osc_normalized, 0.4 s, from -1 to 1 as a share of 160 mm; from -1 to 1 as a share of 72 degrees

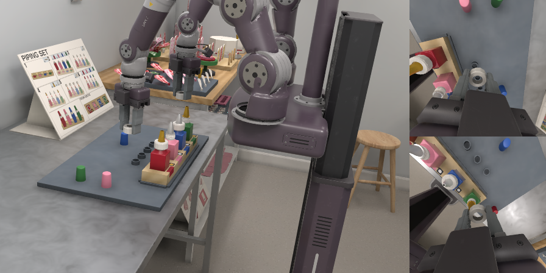R 336 -131 197, 0 0 -100, 87 -50 0, 36. L 427 78 135, 0 0 -100, 92 -39 0, 37. Base. Camera -22 1276 596, 18 -92 -35, -97 -22 10

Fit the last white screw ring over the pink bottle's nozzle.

[-0.074, 0.016, -0.040, -0.001, 0.004, 0.592, 0.36, -0.438, -0.133, 0.287, 0.004, 0.001, 0.539, 0.34, 0.000, 0.000, 0.000]
